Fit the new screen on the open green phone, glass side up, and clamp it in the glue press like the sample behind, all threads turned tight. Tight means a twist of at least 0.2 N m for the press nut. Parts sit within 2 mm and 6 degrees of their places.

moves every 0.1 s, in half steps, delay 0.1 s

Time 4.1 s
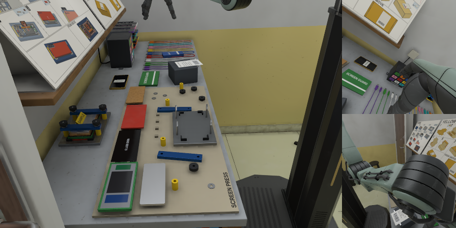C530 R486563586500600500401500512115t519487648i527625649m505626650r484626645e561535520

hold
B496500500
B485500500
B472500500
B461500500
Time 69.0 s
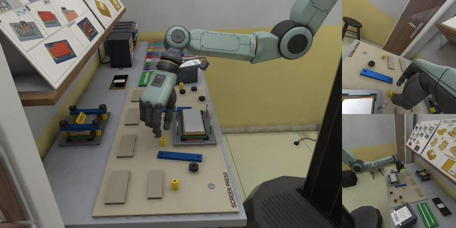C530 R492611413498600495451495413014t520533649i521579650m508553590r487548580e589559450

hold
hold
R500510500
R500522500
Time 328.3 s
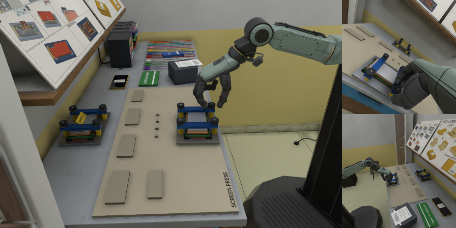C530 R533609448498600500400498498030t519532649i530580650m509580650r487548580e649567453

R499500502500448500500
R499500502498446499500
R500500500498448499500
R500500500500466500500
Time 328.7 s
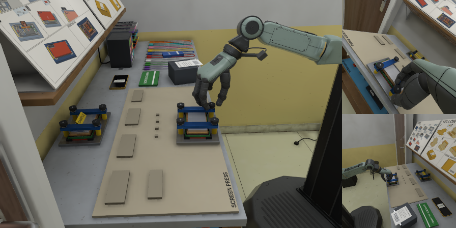C530 R533609448498600499409498458030t519532649i530580650m509580650r487548580e641568451

hold
hold
hold
Rt500504500i500497500m500496500
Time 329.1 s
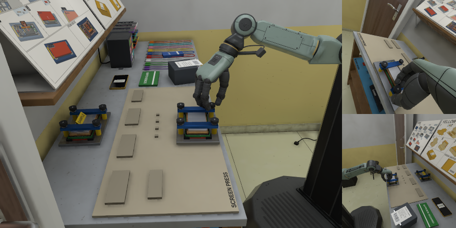C530 R533609448498600499414498449030t519532649i530580650m509580650r487548580e640568451

Rt500506500i500495500m500495500
Rt500506500m500495500
Rt500505500i500495500m500495500
Rt500502500i500495500m500494500
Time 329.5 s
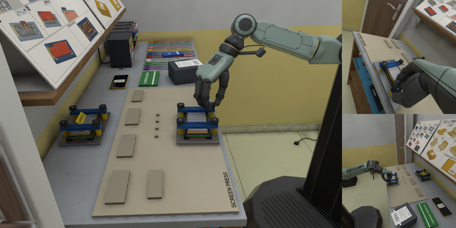C530 R533609448498600499414498449021t520537649i530576650m509576650r487548580e640568451

Ri500499500m500499500
Rt501515496i499494498m499493497r500500498
R500502500500502500500t503529489i498488495m499487493r500500496
R500500500500506500500t504538483i497483493m499482491
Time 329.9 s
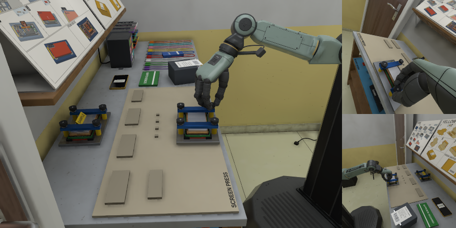C530 R533610448498600499413498450015t519539649i530573650m508574650r487548578e640568451

R500500500500512500500t504534485i498485494m499485492r500500496
R498500499500528500500t504530488i498486495m499485493r500500497
R498498499500542500500t505531487r500500497
R498498499500548500500t506535485i497485494m499483492r500501497
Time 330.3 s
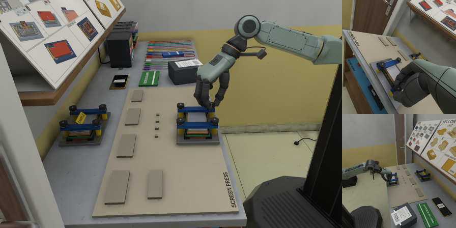C530 R533610448499600499405498468014t516540648i531572649m509574649r487548574e645568451

R498498499500552500500t509536484i497484494m498482491r500501497
R497498501502552501500m498481491r500501497
R499498502502550501500t514536485m498480491r500501497
R499498504500552500500
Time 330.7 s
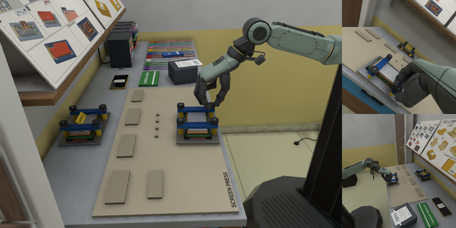C530 R533610448499600500400499506012t511541647i532570649m507575650r487550570e649567454

R499498504500550500500t518536485i496486495r500501498
R498498499502532501500i495484494m500485493r500502499
R499498497502514501500
R499498497500504500500t519536484i495482493m500487493r500501499
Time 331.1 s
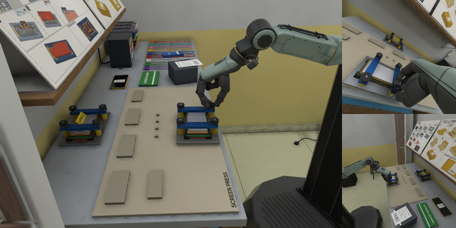C530 R533610448498600500405498530010t510542647i532572649m507570649r487552568e648567455

R498498499
Rt517529489i497485495m500489495
Rt507511497i498494498m500496498
Rt500499500i499500500m500501500r500500501
Ri499501500
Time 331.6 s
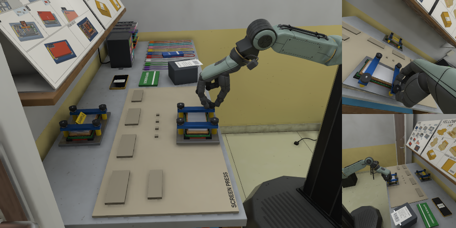C530 R533610448498600500405498530013t510540647i532572650m506571649r487552567e648567455

Rt501500500i500501500
Rt501500500i500501500m500501500
Rt502499500i500503500m500503500
Rt504493500i500507500m500508500r500499503
Rt508489500i500512499m501512500r500498506
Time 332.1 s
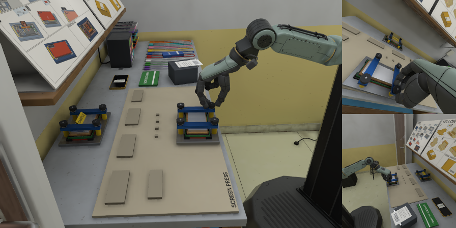C530 R533609448498600500405498530017t509538648i532575650m506573649r487552568e648567455

Rt509488501i499510500m501510501r500499506
Rt506494501i499505500r500499506
Ri499500501r500499506
Rt501501500m501500500r500498505
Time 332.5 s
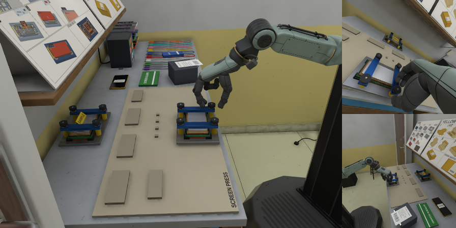C530 R533609448498600500405498530040t519526649i531586650m507585650r487550576e648567455

Rr500499503
hold
hold
R499500496t500503500i500496500m500497500
R499500491t500504500i500494500m500495500
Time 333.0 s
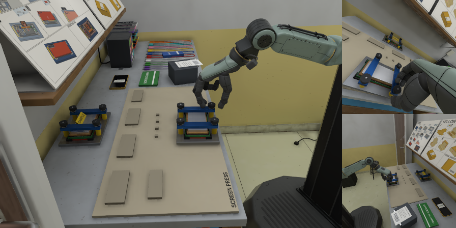C530 R533609448498600500405498530039t519527648i531585650m508585650r487548580e648567455

R498500493t500504500i500494500
Rt500504500i500494500m500495500
Rt500503500i500494500m500495500
Rt500503500i500494499m500495500
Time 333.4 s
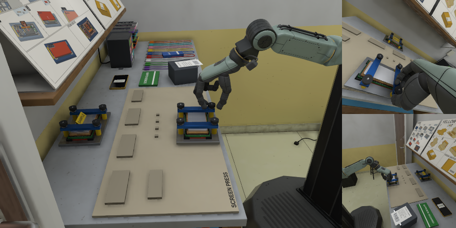C530 R532609447498600500405498530027t519532648i531577650m508579650r487548580e647567456

R500500500500502500500t500504500i500494500m499500500
Rt500504500i500494500m500501500
Rt500504500
Rt500504500i500494500
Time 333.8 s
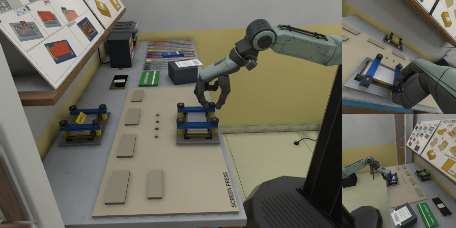C530 R532610447498600500405498531019t520536649i531570650m508578650r487548580e647567456

Rt500504499i500497499m500497499
Rt501513496i499493497m499492497r500500497
R500500500500504500500t502520493i498490495m499489495r500500496
R500500500500512500500t502523492i497488495m499488495
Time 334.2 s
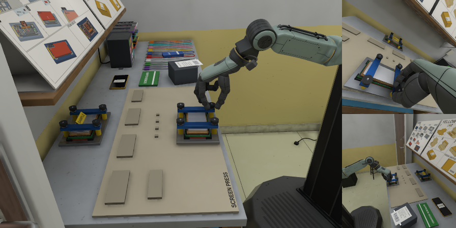C530 R532610447498600500405498531016t520538648i531568650m508577650r487548579e647567456

R499498502500524500500t502524491m500488495r500500497
R497498501500534500500i497488496r500500497
R497498501501546498500t503527490i497487495m500486495r500500497
R499498504501556498500t503529488i497487494m499484493r500500497
